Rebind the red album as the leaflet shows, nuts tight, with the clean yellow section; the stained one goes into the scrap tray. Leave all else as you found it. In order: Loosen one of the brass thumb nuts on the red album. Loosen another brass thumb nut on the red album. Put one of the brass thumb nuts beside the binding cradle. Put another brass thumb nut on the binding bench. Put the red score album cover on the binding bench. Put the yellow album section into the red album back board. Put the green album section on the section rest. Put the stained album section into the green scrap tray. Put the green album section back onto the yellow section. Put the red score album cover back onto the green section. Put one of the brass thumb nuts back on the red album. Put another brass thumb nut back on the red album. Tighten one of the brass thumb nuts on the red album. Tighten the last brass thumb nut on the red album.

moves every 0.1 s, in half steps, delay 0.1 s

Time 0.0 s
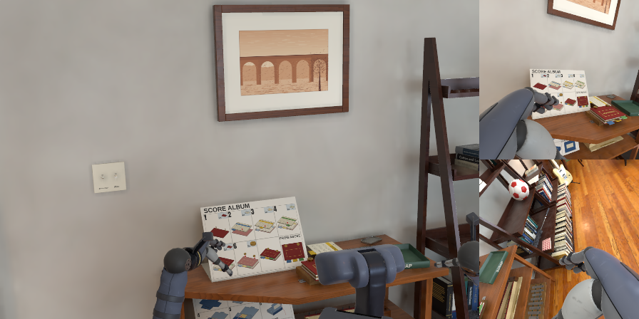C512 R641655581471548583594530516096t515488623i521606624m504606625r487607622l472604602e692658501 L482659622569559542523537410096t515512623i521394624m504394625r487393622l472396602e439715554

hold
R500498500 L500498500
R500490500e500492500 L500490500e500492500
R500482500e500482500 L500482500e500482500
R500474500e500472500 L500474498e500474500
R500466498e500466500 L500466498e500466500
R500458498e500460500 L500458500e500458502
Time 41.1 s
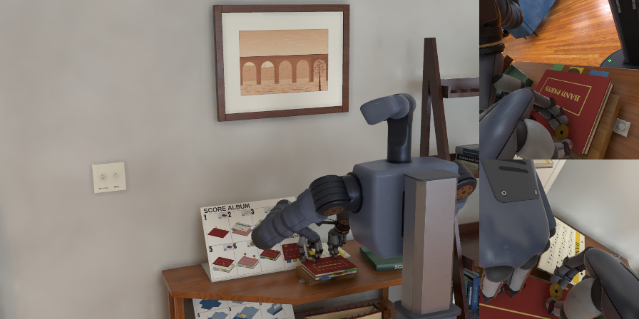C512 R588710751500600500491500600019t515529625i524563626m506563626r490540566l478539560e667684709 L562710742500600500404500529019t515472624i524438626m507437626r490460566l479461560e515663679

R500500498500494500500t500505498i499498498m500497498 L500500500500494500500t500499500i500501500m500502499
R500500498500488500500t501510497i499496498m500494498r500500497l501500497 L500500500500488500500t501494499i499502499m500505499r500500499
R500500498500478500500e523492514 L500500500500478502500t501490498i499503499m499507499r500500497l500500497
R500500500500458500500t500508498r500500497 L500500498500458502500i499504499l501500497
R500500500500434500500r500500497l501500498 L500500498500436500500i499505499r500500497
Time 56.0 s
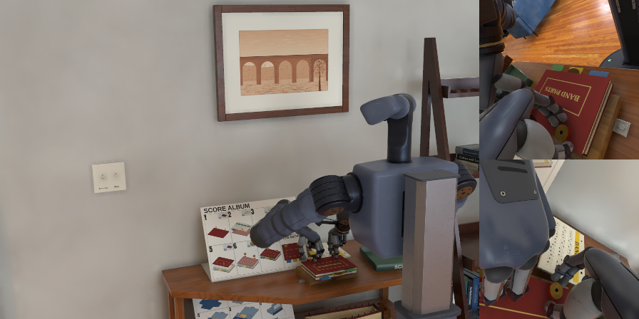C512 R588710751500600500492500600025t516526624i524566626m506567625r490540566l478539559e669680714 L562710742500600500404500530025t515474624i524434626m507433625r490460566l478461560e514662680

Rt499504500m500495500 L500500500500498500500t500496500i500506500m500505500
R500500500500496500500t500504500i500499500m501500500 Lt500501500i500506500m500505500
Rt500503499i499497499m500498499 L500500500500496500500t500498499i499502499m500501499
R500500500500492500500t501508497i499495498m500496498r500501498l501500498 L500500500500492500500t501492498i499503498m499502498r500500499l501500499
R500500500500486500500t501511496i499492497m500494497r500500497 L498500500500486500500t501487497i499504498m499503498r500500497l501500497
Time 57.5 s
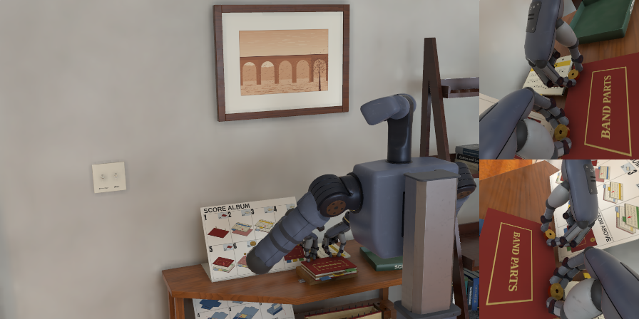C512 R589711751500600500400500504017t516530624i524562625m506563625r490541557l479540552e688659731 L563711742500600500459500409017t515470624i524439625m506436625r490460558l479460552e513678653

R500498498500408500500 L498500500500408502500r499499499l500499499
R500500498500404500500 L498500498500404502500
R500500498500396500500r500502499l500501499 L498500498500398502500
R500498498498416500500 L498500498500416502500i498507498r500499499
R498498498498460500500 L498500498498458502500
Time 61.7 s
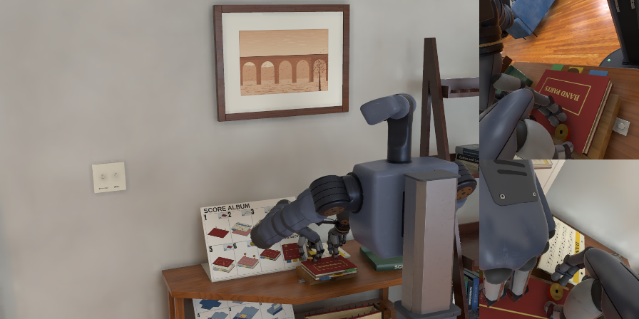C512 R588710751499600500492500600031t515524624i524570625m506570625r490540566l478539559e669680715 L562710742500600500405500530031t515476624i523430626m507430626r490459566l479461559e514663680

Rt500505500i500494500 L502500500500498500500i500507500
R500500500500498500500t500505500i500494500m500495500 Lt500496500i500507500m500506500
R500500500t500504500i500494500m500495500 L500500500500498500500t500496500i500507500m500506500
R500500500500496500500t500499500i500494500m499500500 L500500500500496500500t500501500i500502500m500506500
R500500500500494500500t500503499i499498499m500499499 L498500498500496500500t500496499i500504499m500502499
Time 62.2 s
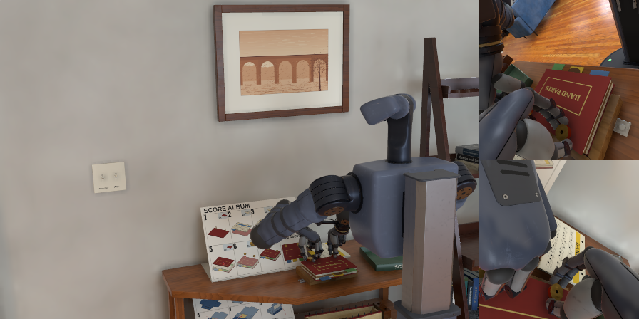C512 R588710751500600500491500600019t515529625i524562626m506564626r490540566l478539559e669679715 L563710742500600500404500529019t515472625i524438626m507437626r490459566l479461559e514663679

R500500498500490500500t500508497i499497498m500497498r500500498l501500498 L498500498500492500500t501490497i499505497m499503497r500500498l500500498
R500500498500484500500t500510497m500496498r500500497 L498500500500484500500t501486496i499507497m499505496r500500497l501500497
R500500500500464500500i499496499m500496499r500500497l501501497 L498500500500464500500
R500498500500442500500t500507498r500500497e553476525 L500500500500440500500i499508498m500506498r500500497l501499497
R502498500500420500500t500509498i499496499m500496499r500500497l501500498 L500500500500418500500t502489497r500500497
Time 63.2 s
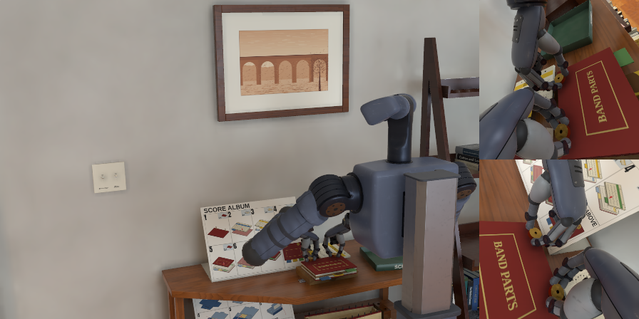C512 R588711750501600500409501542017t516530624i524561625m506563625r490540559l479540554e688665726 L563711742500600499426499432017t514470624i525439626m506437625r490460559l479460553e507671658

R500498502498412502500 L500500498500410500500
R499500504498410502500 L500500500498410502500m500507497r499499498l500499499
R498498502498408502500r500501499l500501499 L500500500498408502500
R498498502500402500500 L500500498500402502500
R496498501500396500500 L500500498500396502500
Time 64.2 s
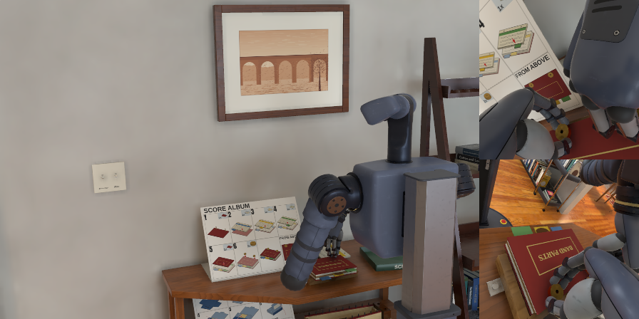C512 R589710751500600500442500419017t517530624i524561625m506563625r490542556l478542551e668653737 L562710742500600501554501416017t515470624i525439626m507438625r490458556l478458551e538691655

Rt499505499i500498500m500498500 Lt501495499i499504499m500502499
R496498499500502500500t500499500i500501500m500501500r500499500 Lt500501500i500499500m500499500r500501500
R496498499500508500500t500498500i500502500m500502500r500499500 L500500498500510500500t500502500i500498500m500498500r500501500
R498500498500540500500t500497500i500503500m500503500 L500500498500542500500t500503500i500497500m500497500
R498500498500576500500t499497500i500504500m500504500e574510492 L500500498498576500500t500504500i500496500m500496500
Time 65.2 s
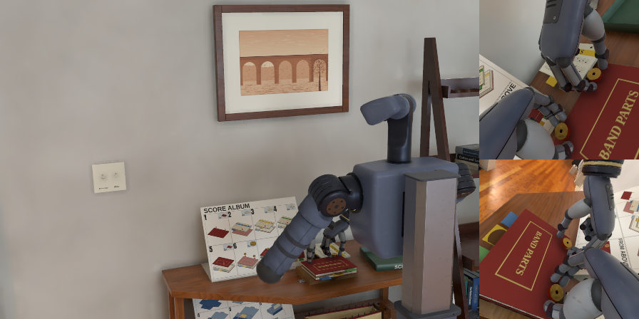C512 R588710751500600500400500496029t517524624i524568625m506568625r490541557l478541552e688661730 L562711742499600499466499406031t515476624i524429625m506430625r490460562l479461555e513678653

R500500500500592500500i500501500r500500504l500499503 L500500500500592498500r500500502l500500503
R500500500500596500500t499500500r500500503l500500502 L500500500500596498500r500500502
R500500500500602500500m500501500r500500502l500500502 L498498500500602498500r500500502l500500502
R498500500502608498500r500500502 L500498502500608498500r500500502
R498500500502610498500r500500502l501500502 L500498502500610498500
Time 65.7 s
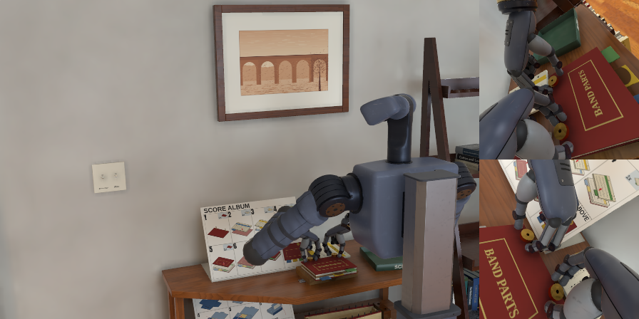C512 R588710751499600499428500569030t515524624i524569625m506569625r490540563l478539556e686671723 L562711742499600500409499459030t515476624i524430625m506430625r490460565l478461559e508669663

R500500500502606498500r500500502l501500502 L500498502500606498500
R502502500502570498500r500500502 L502496502500570498500
R502502498500528498500
R502500498l500500501
hold
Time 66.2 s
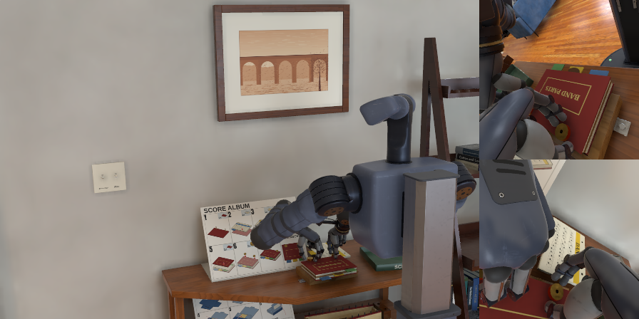C512 R588710751499600500492500600030t515524624i524569625m506570625r490540566l479539559e669680714 L562710742501600500404500530030t515476624i524430625m506430625r490460566l478461560e514663679

Rt500503500i500497500m500497500 Lt500498500i500503500m500503500
Rt500505500i500496500m500496500 Lt500496500i500504500m500505500
R500502500500498498500i500496500m500496500 L500500500i500504500m500505500
R500500500t500504500i500495500m500496500 Lt500497500i500504500m500505500
R500500500500498500500t500504500i500495500m500496500 L500500500500498500500t500497500i500504500m500505500
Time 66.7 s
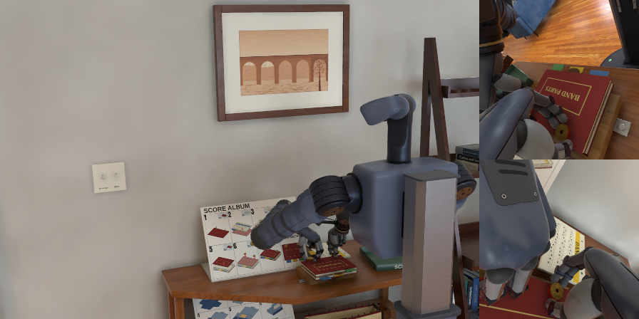C512 R588710751500600500492500600023t515528624i524566625m506566625r490540566l479539560e669680715 L562710742500600500404500529023t515473624i524434625m506435625r490460566l478461560e514663679

R500500500500496500500t500504500i499495500m500501500 Lt500502500i500504500m500505500
R500500500500496500500t500502499i499499499m500499499 L500500498500496500500i500504500m500500499
R500500500500490500500t500506498i499498499m500497499r500500499l500500499 L500500498500490500500t500498500i499500500m500502499
R500500500500482500500t500508498i499497499m500495499r500500497l501500497 L498500500500482500500t500492499i499502499m500504498r500500499l501500499
R500500500500462500500m500496499e537484515 L498500500500462500500t501488497i499503498m500506498r500500497l501500497
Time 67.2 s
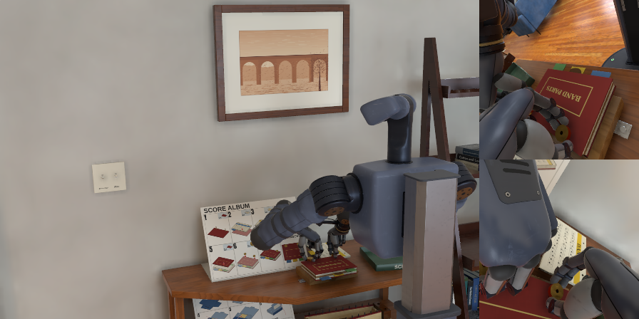C512 R588710751500600500485500599019t516530624i524563625m506565625r490540565l479539559e671680715 L563710742501600500403500524020t515473624i524438625m507437625r490460566l478461560e513664677

R500500500500440500500t500508498i500496499r500500497l501501497 L500500500500438502500t500492498i500504499
R500500500500416500500t500509498i500495499m500496499r500500497l501500497 L500500500500416502500m499506498r500500497l501500497
R500500500500398502500t500510497l500500498 L498500500500400500500t500492498m499507497r500500497l500500498e476530423
R500500500500396502500t500511497m500495499r500500497l500500498 L498500500500396498500t501491498i499504499m499508497l500500498
R500500500498398500500t500512496i499495498m500495498l500500498 L498500500502398500500t501490497i499505498r500500497l500500498
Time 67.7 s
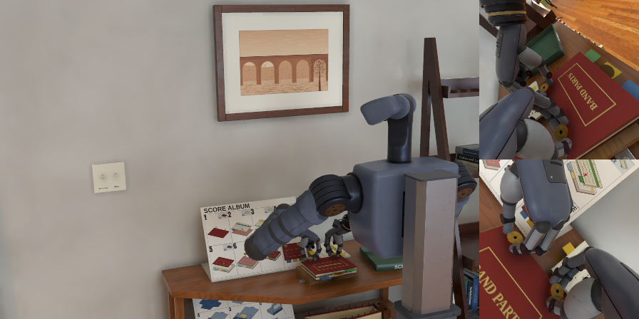C512 R588710751501600500430500572018t515530624i524562625m506564625r490540561l479539555e684672722 L563710742499600500407499463018t515471624i524438625m506437625r490460562l479461556e508669664

R500500500498402500500r500501497l500501498 L498500500502404500500l500499498
R498500500498408502500l500501498e499442541 L498500500500408500500r500499497l500499498
R498500500498412502500 L498500498500410500500t501490498l500499498e551550476
R498500500498412502500t501512497i499496499r500501499l500501499 L498500498500410502500
R498498500498408500500 L498500498500408502500r500499498l500499498
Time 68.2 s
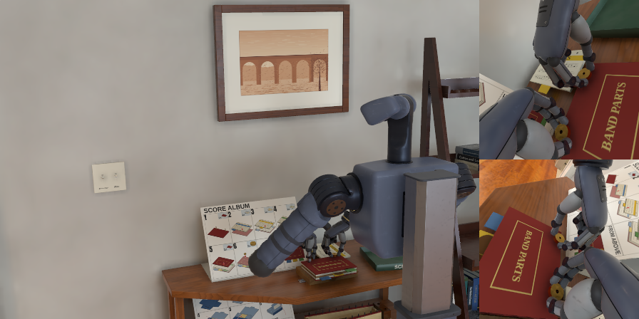C512 R589710751501600500400501491017t515530624i524562625m506563625r490541557l479540552e687658732 L563710742501600500471500404017t516470624i524438625m506437625r490459558l478459553e513679653

R498498500500402500500 L498500498500402500500
R496500499500398500500t499512497r499501499l500501499 L498500498498398500500
R496498499498426500500 L500500498498428502500t499491497r499498499
L500500498498470502500
Lt499492498i499504499
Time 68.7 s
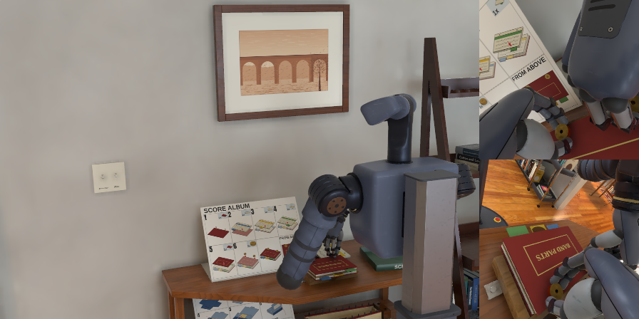C512 R589710751499600500440499420017t517530624i524562625m506563625r490542556l478542551e669654737 L563710742501600500552500414018t516470624i524438625m506437625r490458556l478458551e535690655

Lt499491498i499505499
L500500498500500500500m500508497
hold
hold
hold
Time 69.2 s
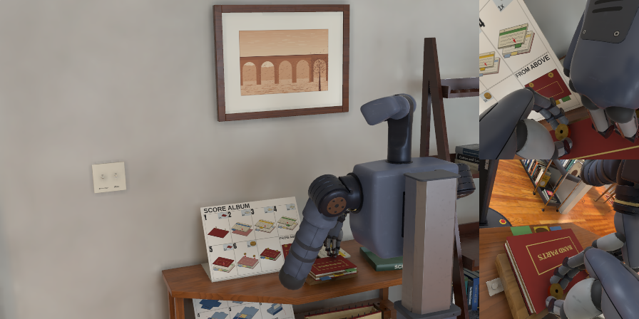C512 R589710751499600500442500419017t517530624i524562625m506563625r490542556l478542551e668653737 L563710742501600501555500416018t516470624i524438625m506437625r490457555l478458551e536690656

Rt498511497m500497499r500501500
Rt499505499i500498500m500499500 Lt499496499i499502499m500504499
R497500496t500499500i500501500m500501500r500499500 L500500498498504500500t500501500i500499500m500499500
Rt500498500i500502500m500501500r500499500 Lt500502500i500498500m500498500
R497500496500508500500t500498500i500503500m500503500 L498502498500510500500t500503500i500497500m500497500
R498500498500540498500t500497500i500504500m500504500 L498502498500542500500t500504500i500497500m500497500
R500500500500576498500t499497500i500505500m500504500r500499502l500499502 L500500500500578500500t500504500i500495500m500495500r500502502l500501502
R502500498500594500500t498497499m500503500r500499506l500499503 L502498500500596500500r500501504l500501503
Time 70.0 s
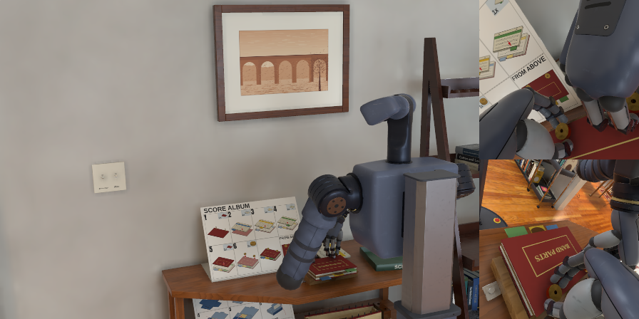C512 R588710751500600500426500433026t517526625i524566625m506567625r490541556l478542551e676656735 L562711742500600500535500406026t516475624i524434625m506433626r490457556l478458551e528688653

R502500498500598502500t498498500l501498506 L502498500500600500500t499501500r500502507l501503504
R500500498500596502500l501499504 L500498500500596500500l501501505
R500502500500592500500r500500502e540522476 L498498500502592498500r500500503
R500500500500588500500r500500502l500500502 L500500500499590496500r500500502l500500503
R500500498500590500500t500501500r500500502 L500498500500590498500r500500502
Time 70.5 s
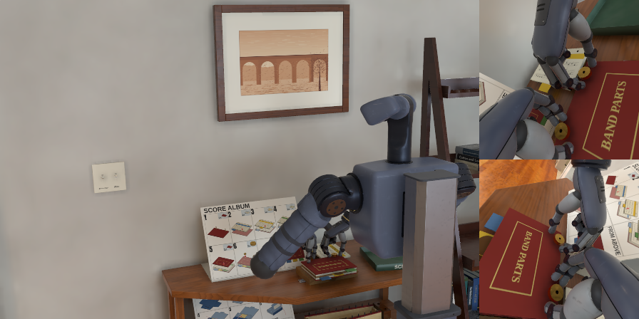C512 R588710751500600500400500507031t515523625i524569625m506569625r490540562l478540556e689659731 L562711742499600500457499410031t515476624i524430625m506430626r490459563l478461557e511677653

R500500500502592500500r500500502l500500502 L500498500500592498500r500501503l500500502
R500500500502600500500r500500502 L500498502500600498500i499500500r500500502
R498500502500606500500 L500498502500608498500r500500501l501500501
R498500502500610498500r500500501l501499501 L500498502500610498500
R500500500502606498500 L500498502500606498500
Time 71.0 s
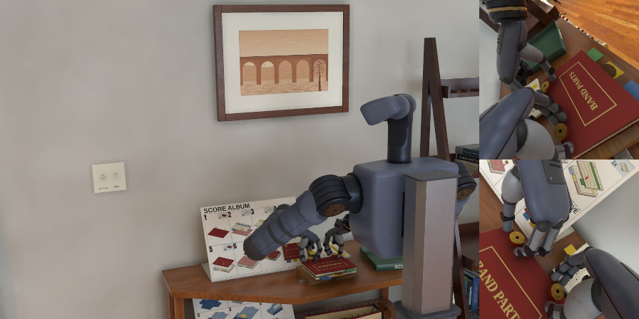C512 R588710751499600499452500588030t515524625i524569625m506569625r490540565l478540559e678676720 L562711742499600500401499489031t515476624i523430625m506430626r490459566l479461560e510665672

R502500498502570498500e435522479 L502498502500570498500
R502502498500528498500 L502498500500528498500
hold
hold
hold
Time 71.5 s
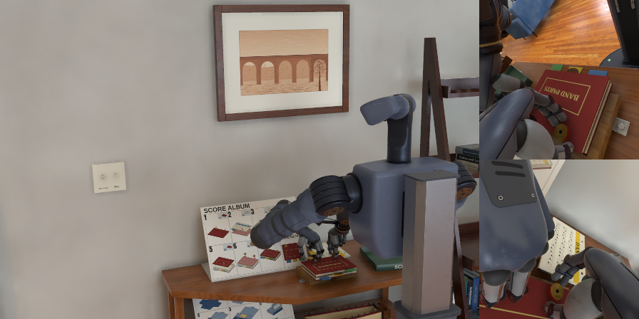C512 R588710751499600500492500600030t515524625i524569625m506569625r490540566l479539559e670678717 L562711742500600500405500530031t515476624i523430625m506430626r490459566l479461560e514663680

R500500500
hold
R502500502
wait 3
Rt500506500i500495500m500496500 Lt500495500i500504500m500506499
L500500500500498500500
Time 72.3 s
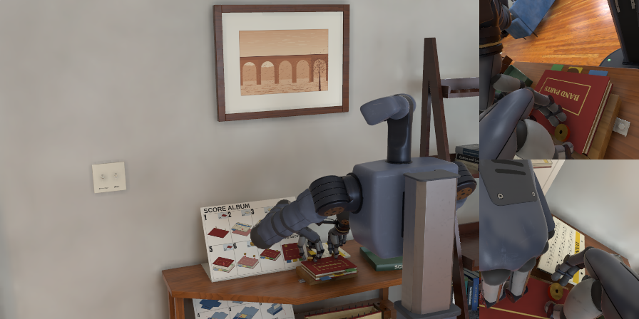C512 R588710751499600500492500600030t515524625i524569625m506569625r490540566l479539559e670678717 L562711742500600500405500530031t515476624i523430625m506430626r490459566l479461560e514663680

R500500500500498500500t500506500i500495500m500496500 Lt500495500i500505500m500506500
Rt500505500i500495500m500496500 L500500500500498500500t500496500i500505500m500505500
R500500500500496500500t500500499i500495500m500496500 L500500500500496500500t500499500i500505500m500502500
R500500500500494500500t500503499i499499500m500499500 L500500500500494500500t500501500i500505500m500499500
R502500500500490500500t500508498i499498499m500499499r500500499l500500499 L500500500500490500500t500498499i500501499m500502499
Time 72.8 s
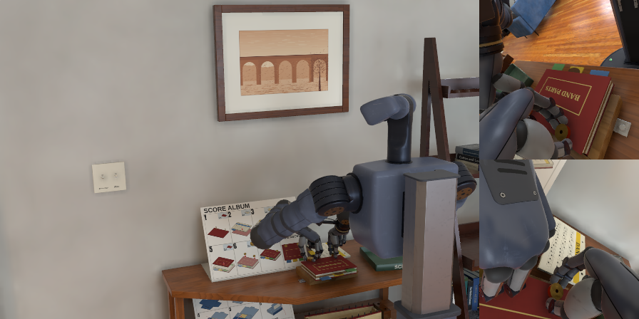C512 R588710751499600500490500599020t515528625i524563626m506564625r490540566l479539559e671678717 L562710742500600500404500527020t515472625i524437626m506436626r490459566l479461560e514663679

R502500498500482500500t501513497i499496498m500497498r500500497l500500497 L500500500500482500500t500492498i500502499m500505498r500500499l500500499
R500500498500460500500t501514496i499494498m500495498 L500500500500460500500r500500497l500500497
R500500500500436500500i499493498r500500497l501500497 L500500500500436500500t501491498i499503499l501500497
R500500500500414500500r500500497l501501498e569460532 L500500498500414500500i499504499r500500497
R500500500500398500500l501501498 L500500498500400500500t502492498r500500497l501499498
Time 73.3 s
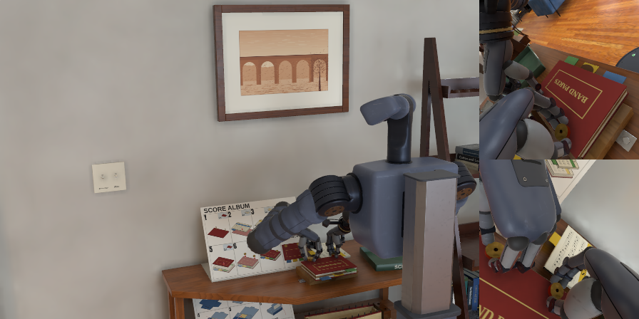C512 R589711751500600500453500588017t516531624i524563625m506564625r490540562l479539556e682673721 L562711742500600500401500489018t514470624i524438625m507437625r490460563l479461557e508667668

R500500500500396502500t500512497r500500497l500500498 L500500500500398500500t502491498m499506498l500500498e485526430
R500500500498402502500 L500500500500402500500t503489498i499505499m499507498r500500497l500500498e515546436
R500500500498408500500r500501497l500500498 L500500500502408500500t503489497l500500498
R498500500498412500500e495448538 L500500500502412500500t502489497i499506498r500499497l500499498
R498500500498414502500 L500500500500414500500l500499498e549548477
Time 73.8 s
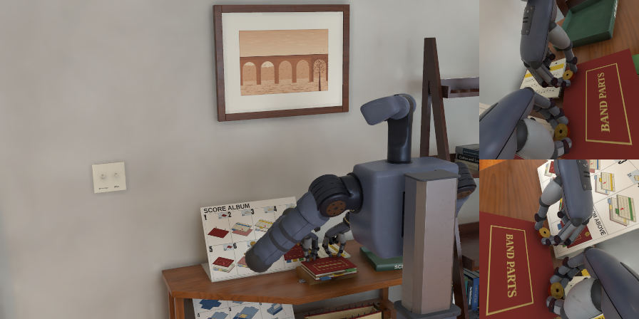C512 R589711751501600500403501524017t516531624i524563625m506564625r490540559l479540553e690660730 L563711742500600500441500419017t515470624i524438625m506437625r490460560l479460554e509675655

R498500500498412502500t499512496r500501498l500501499 L500500500500412500500r500499498l500499498
R500500498500410502500 L500500500498408502500
R498500498500402500500 L500500500498402502500
R498500498500396500500r499501499l500501499 L500500500498396502500t500489497r500499499l500499499
R498498498498424500500 L500500498500424502500
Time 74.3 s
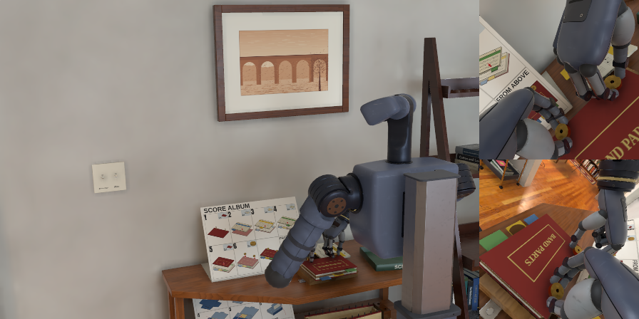C512 R589710751500600501424500435017t515531624i524563625m506564625r490542556l478541552e673653737 L562710742501600500532500405017t516470624i524438625m506438625r490459557l478459551e533690654

R498498498498466500500 L500500498500466502500
Lt500489497m500505498r499499499
Rt501512497i499495498r500501500 Lt499492498i499504499m500504498
Rt501510498i499496499m500497499 Lt499493498m500503498
Rt500505499i500498500m500498500 Lt500497499i500502499m500502499
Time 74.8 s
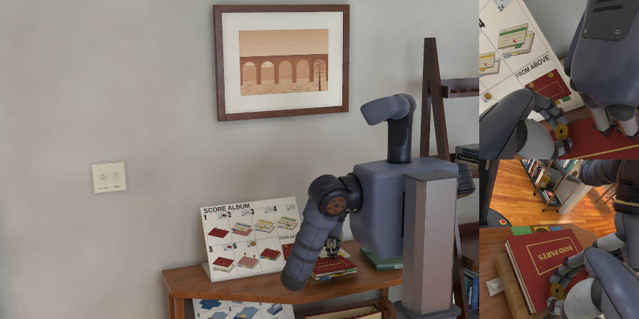C512 R589710751499600499442499419018t515530624i524562625m506564625r490543556l478542551e668652737 L562710742500600501554500416017t516470624i524438625m506438625r490457556l478458551e538691655

Rt500500499i500501500m500501500r500499500 L500500498498502500500t501500500i501500500m500500501r501500500
R500500498t500499500i500502500m500502500 Lt500501500i500498500m500498500
R500500498502504500500t500498500i500503500m500503500 L500500498500504500500t500503500i500497500m500497500
R500500500502530500500t500497500i500504500m500504500 L500500500500530500500t500504500i499496500m500496500
R500502500500568498500t500496500i500505500m500504500r500499502l500499501e566510492 L500500500500566500500t499504500i500495500m500495500r500501502l500501501
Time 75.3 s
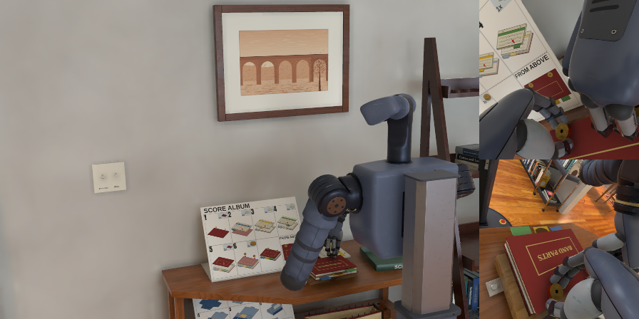C512 R588710751499600500439500421024t515527625i524565625m506566625r490542556l478542551e671653737 L562711742500600500550500413023t516473624i524435625m506435625r491457556l478458551e535690654

R502500500500588500500r500499506l501498505 L500500500500588500500r500502506l501502505
R502498500500592502500r500499505l500499504 L500498498500592500500r499501505l500501504
R500500498498590502500l500499503 L500498500502592498500r499501503l500500504
R500500498498588500500r500500502l500500502e543536470 L500500500500590498500r500500502l500501504
R500502500500588500500r500500502 L498500500500590498500r500500502
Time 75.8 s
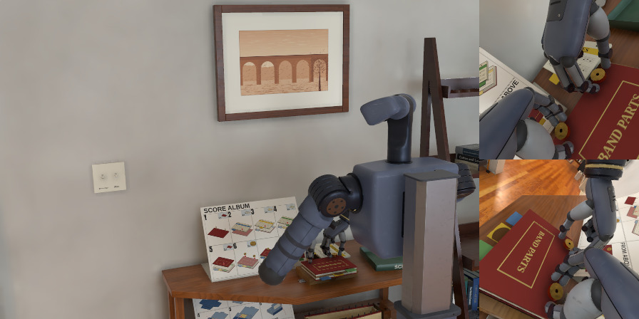C512 R588710751500600500401500489031t515524625i524569625m507570625r490541561l478540555e688658732 L562711742499600500472499404030t515476624i524430625m506430625r490459561l478460556e514679653

R502502500502592500500r500500502l501500502e512546465 L498498500500592498500r500500502l501501503
R500500500500594500500r500500502 L500498500500594498500r500500502
R498500500500600500500r500500502l500500502 L500498500500598498500r500500502
R500500502502606500500r500500502l500500502 L498498502500604498500r500500502
R500500502502610498500 L500498502500610498500
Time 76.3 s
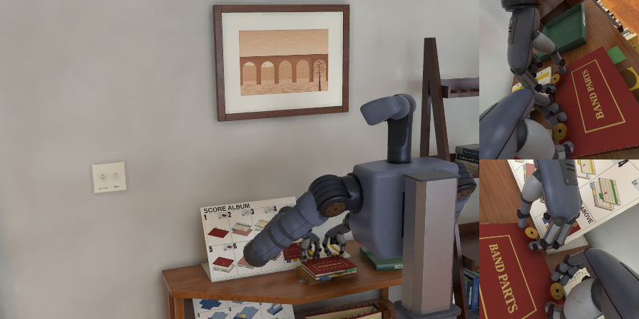C512 R588711751500600499423500563031t515523625i524570625m507570625r490541564l478540558e687669724 L562711742499600500412499452030t515476624i524430625m506430625r490459564l479461559e508670662

R500500500500612498500 L502498502500610498500
R500500498500586498500 L502498502500586498500
R502500498502542498500 L500498500498542498500
hold
hold
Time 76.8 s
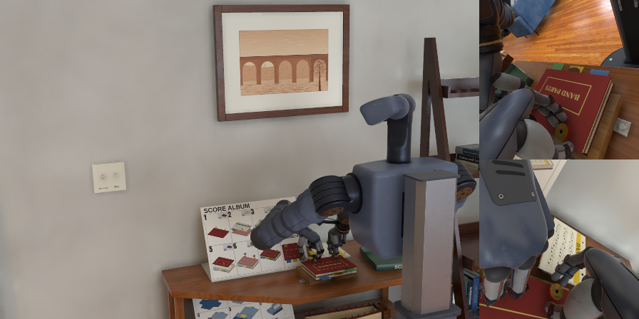C512 R588710751499600500492500600031t515523625i524570625m507570625r490541566l478540559e670679716 L562711742500600500405500530030t515476624i524430625m506430625r490459566l479461559e515663679

L502498500
hold
Rt500505500i500496500m500496500 Lt500496500i500504500m500504500
Rt500506500i500495500 Lt500495500i500505500m500505500
R500500500t500506500i500495500m500495500 Li500505500m500505500
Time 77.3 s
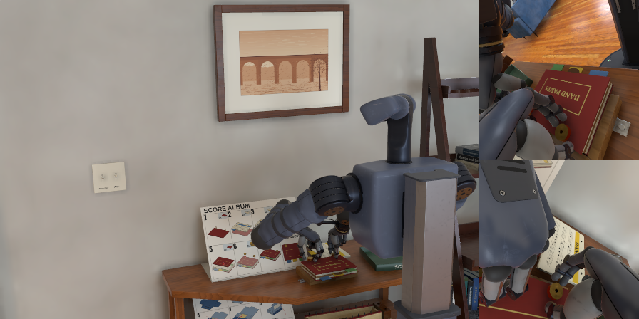C512 R589710751500600500492500600029t515524625i524569625m506569625r490541566l478540559e670679716 L562710742500600500405500530029t515475624i524431625m506431625r490459566l479461559e515663680

R500500500500498500500t500505500i500495500m500495500 Lt499496500i500505500m500505500
Rt500505500i500495500m500495500 L500502500500498500500t499496500i500505500m500505500
R500500500500496500500t500502500i499499500m499500500 L500502500500496500500t500501500i500505500m500501500
R500500500500494500500t501507498i499498499m500499499 L500500500500494500500t500498499i500501500m500502499
R500500500500490500500t501511496i499496498m500496498r500500497l501500498e510492508 L500500500500490500500t501493498i499502499m500504498l500500499
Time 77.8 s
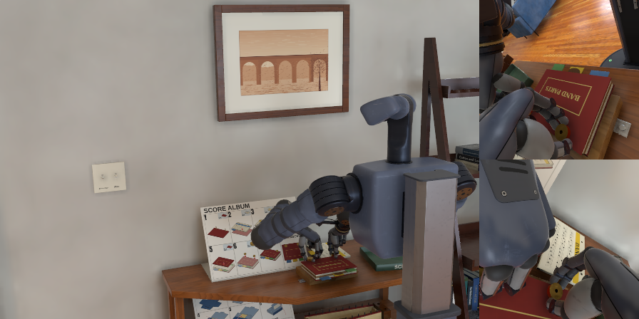C512 R588710751500600500489500599019t515529625i524564626m506564626r490541566l478540559e670679716 L563710742500600500404500528020t515473625i524439626m506437626r490459566l479461559e514664679

R500500500500482500500t501513496i499493498m500494498 L500500500500480500500t501487497i499503499m500505498r500500497l500500497
R500500500500460500500t501511497r500500497l501500497 L498500500500460500500i499504498m500505498l501500497
R500500500500436500500t501512497i499493498r500500497 L500500500500438500500i499505498m500506498r500500497
R500500500498414500500l501500498 L500500498500414500500t501489497r500500497l501499498
R500500500498400500500r500500497l500500498e570446538 L500500498502398502500t501488497l501500498
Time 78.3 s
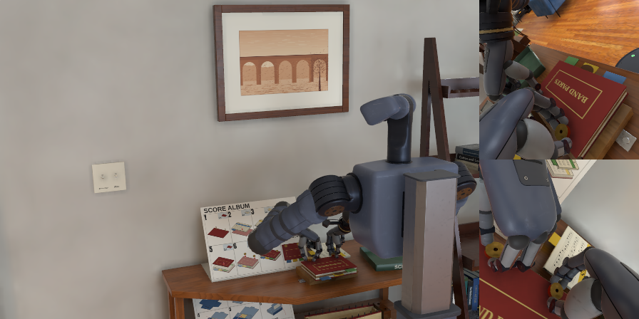C512 R588711751500600500453500588017t514531624i524563625m506563625r490541561l479540556e682674721 L562710742500600499401500489017t515470624i524438625m506437625r490459562l479461556e509667668

R500500500500398500500 L500500500502398500500r500500497l500500498
R500500500500402500500r500501497l500500498 L500500500502402500500i499506499r500500497l500500498e499530441
R500500500498406502500 L500500500500408500500t500488497l500500498
R500498500498412502500r500501498l500501498e499448537 L500500500500412500500
R500498500498416502500 L500500500500414500500i499506498m500507497r500499498l500499498
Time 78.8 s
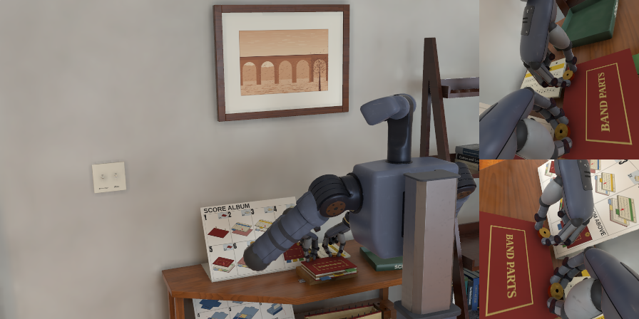C512 R589710751501600501401501516017t514531624i524562625m506563625r490541558l479540553e689658731 L562710742500600500448500415017t516470624i524438626m506437626r490460558l479460553e510675654

R500498500498414500500 L500500500500414500500
R500498500498412500500t503513497r499501499l500501499 L500500500500412502500
R498498500500406500500 L500500500500406502500r499499499l500499499
R498500498500398500500 L500498500500398502500
R498496498498420500500 L500498498498420502500
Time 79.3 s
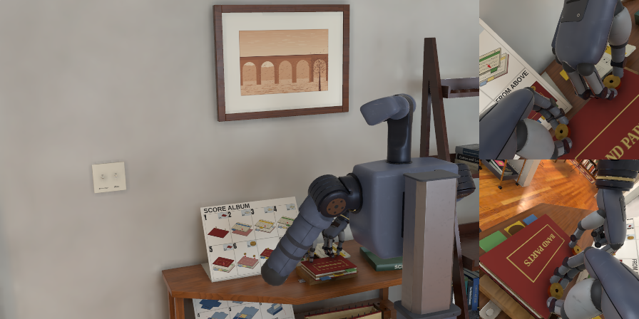C512 R589710751500600500417500444017t515531625i524563625m506563625r490542556l478541551e678654736 L563710742501600500521500402017t515470624i524438625m506437625r490459557l478459551e524686653

R500496498498462500500 L500496498498462502500
R500494498 L500496498
R500494498 L500494498
R500494498t500513496m500495498r500501499 L500494498
hold
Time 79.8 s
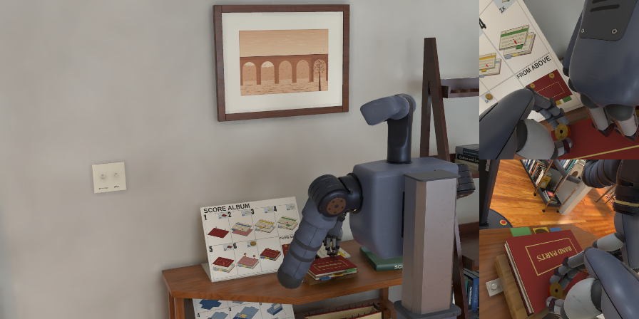C512 R588709751500600500442499418017t515531625i524563625m506563625r490542556l478541551e668652737 L562709742500600500554500416017t515470624i524438625m506438625r490458556l478459551e535689657

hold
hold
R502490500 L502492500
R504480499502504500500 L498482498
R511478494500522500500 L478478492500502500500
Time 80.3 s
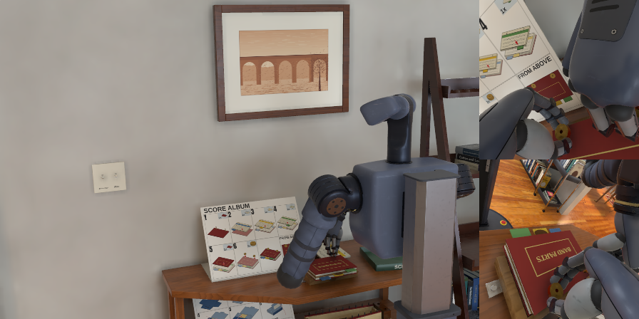C512 R589707751500600500442500419017t514531625i524563625m506563625r490543556l478542551e669652738 L562708742500600500554500416017t515470624i524438625m506437625r490458556l478459551e535689657

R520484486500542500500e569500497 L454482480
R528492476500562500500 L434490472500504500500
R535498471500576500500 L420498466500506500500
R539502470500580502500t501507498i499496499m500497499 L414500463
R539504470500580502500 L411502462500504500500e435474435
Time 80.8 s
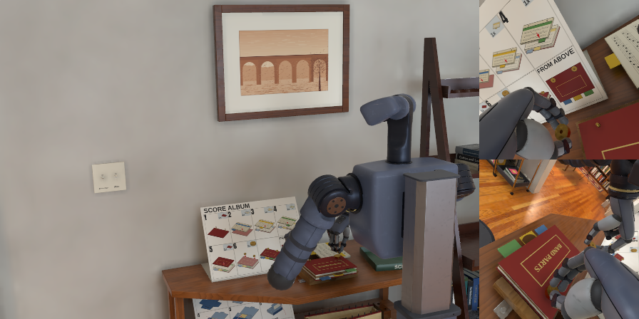C512 R594705747501600500412501452001t515542621i523557624m506558623r490543556l478542551e688653735 L549705737500600500551500414017t515470624i524438625m506437625r490458556l478459551e525687649

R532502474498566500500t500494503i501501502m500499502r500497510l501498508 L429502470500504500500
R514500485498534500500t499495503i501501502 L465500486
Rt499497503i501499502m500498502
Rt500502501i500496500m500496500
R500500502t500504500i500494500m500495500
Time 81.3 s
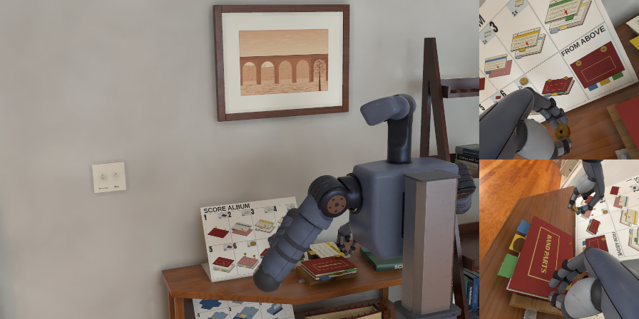C512 R601705742500600500400500495003t515539624i524557626m506557625r490540565l479539559e702653729 L534705731500600501549500413017t515470624i524438625m506437625r490458556l478459551e515683639

Rt500502500i500497500m500499500
Ri500500499m500501500 L493500495
R496500501500504500500t500494500i500507500m500507500 L473502489500502500500
R493500505500506500500t500485500i500515500m500514500 L449504479500504500500
R487498508500508500500t500481500i500518500m500517500 L423508468500504500500
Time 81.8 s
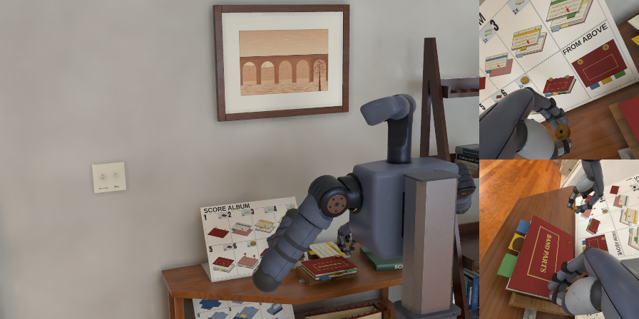C512 R600705742500600500400500497004t515538624i524557625m506557625r490540566l479539559e702654730 L531706729500600500549500413017t515470624i524438625m506438625r490458556l478459551e511681635

R483494509500512500500i500513500 L405510461500506500500
R480494512500514500500i500507500 L399510458500506500500
R478494514500516500500m500502500 L405518461500506500500
R479494516500518500500 L421542468
R479496518500518500500 L441560476500502500500
